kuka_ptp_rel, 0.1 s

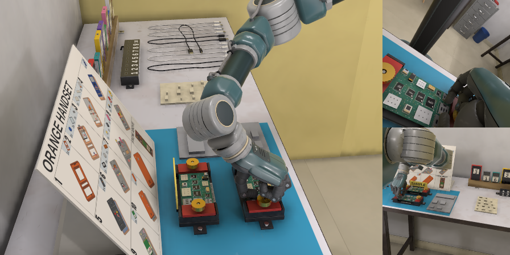R joints 68 3 -92 61 105 -93 -118, 444 90 21, 0 1 -100, -100 9 0, 7, tips 17 31 106, 18 61 108, 7 44 70, -10 41 62, -22 40 56. Torso joints 707. Base. Camera 631 740 616, -7 -84 -54, -100 9 -2

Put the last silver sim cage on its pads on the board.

PTP_REL {A1 0.26, A2 0.19, A3 0.19, A4 0.54, A5 0.14, A6 -0.20, A7 0.42}
GRIP(7.9)
SET_middle({middle_x 0.0, middle_y 0.0, middle_z 1.0})
SET_little({little_x 0.0, little_y -1.0, little_z 1.0})
